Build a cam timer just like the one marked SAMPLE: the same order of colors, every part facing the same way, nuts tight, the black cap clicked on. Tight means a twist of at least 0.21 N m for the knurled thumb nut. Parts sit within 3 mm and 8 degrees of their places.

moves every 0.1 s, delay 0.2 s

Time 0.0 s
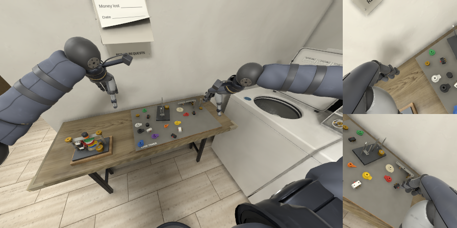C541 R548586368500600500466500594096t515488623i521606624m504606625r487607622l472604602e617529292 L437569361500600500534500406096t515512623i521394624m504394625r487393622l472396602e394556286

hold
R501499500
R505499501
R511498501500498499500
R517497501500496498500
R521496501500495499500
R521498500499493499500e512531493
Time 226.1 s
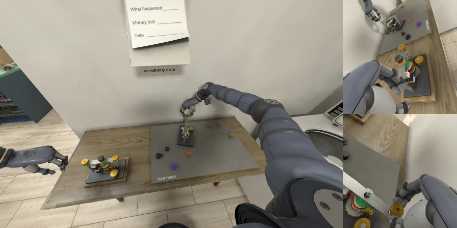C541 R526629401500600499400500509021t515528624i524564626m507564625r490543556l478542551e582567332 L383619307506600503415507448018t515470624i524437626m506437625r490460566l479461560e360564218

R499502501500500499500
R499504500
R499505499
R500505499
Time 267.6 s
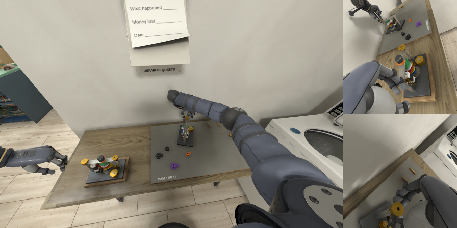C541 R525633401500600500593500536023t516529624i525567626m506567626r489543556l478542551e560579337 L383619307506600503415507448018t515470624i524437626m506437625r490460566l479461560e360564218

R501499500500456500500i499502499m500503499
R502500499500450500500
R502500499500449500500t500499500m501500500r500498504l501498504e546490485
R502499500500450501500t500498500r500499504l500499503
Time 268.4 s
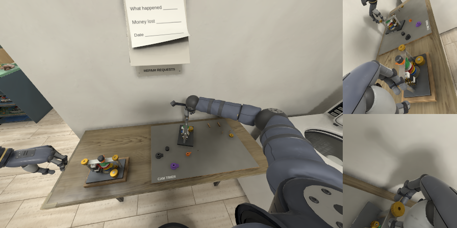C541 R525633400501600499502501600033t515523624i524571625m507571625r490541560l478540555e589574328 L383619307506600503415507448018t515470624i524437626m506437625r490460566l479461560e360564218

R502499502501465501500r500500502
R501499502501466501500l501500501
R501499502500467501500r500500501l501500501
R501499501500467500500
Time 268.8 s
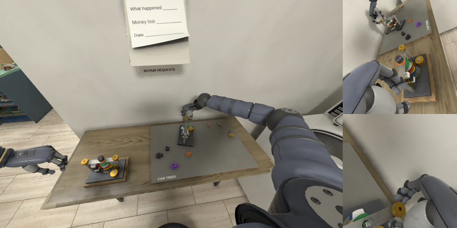C541 R525634400501600500442501582034t515523624i524571625m507571625r490540565l478539558e594571325 L383619307506600503415507448018t515470624i524437626m506437625r490460566l479461560e360564218

R500499501500465500500
R500499501500460500500r500500501e472516512
R500500501500459500500
R499501500500473501500
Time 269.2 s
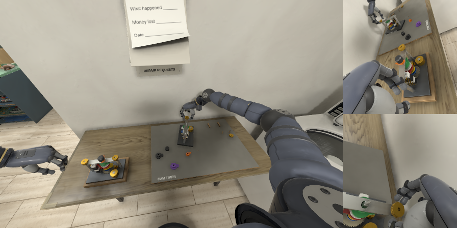C541 R525633401501600500409501542034t515523624i524571625m507571625r490540566l479539559e590574327 L383619307506600503415507448018t515470624i524437626m506437625r490460566l479461560e360564218

hold
R501500499
hold
hold
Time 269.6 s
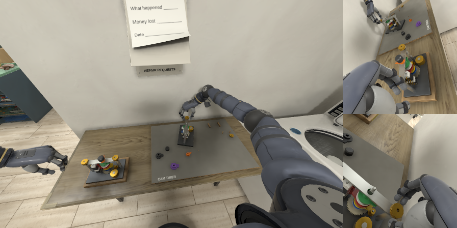C541 R525633401499600500400499503034t515523624i524571625m507571625r490540566l479539559e580578331 L383619307506600503415507448018t515470624i524437626m506437625r490460566l479461560e360564218

hold
R500500501
R501500501
hold
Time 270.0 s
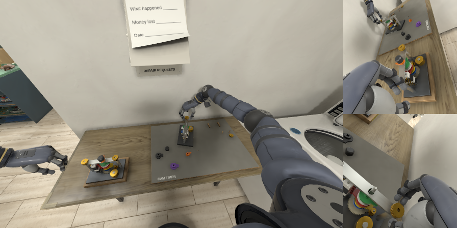C541 R525633401500600500400500504034t515523624i524571625m507571625r490540566l479539559e580578331 L383619307506600503415507448018t515470624i524437626m506437625r490460566l479461560e360564218

hold
hold
Rt500503500i500497500m500496500
Rt500504500i500496500m500495500
Ri500496500m500495500
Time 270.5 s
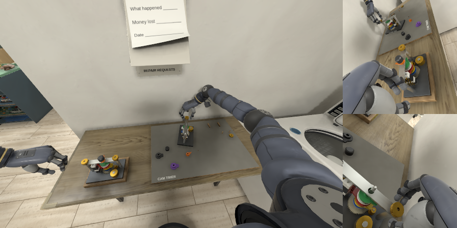C541 R526633401500600500400500504034t515523624i524571625m507571625r490540566l479539559e580578331 L383619307506600503415507448018t515470624i524437626m506437625r490460566l479461560e360564218

Rt500503500i500496500m500495500
Rt500503500i500496500m500496500
Ri500498500m500500499
Rt500501500m500498499
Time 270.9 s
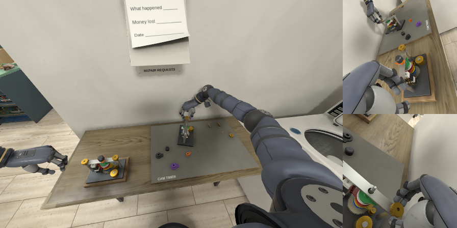C541 R526633401500600500400500504025t515527624i524567625m507566626r490540566l479539559e580578331 L383619307506600503415507448018t515470624i524437626m506437625r490460566l479461560e360564218

Rt500507498i499497499m499495498r500500498l500500499
Rt501512497i499494498m499492498r500500497l500500497
Rt501513497l501500497
R501500500500503500500i499493499m500492498r500500497
R501500500500519499500r500500497l501501498
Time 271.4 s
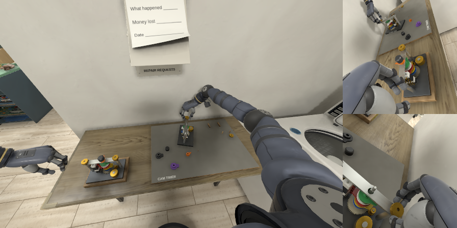C541 R526633401500600500400500504022t515528624i524565625m506565625r490540564l478540557e580578331 L383619307506600503415507448018t515470624i524437626m506437625r490460566l479461560e360564218

R501500499500535499500i499493498l500500498
R501500499500540500500r500500497l500500498
R501500499500538500500
R501500499500536500500m500492497r500501497l500501498
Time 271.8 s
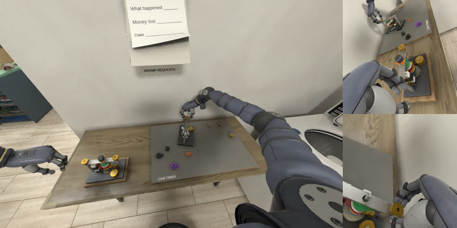C541 R526633401501600500408501539021t515529624i524565625m506565626r490540561l479540555e587577328 L383619307506600503415507448018t515470624i524437626m506437625r490460566l479461560e360564218

R501500499500536500500
R500500498500536500500
R500500498500536500500r500501498l500501499
R500500499500539500500
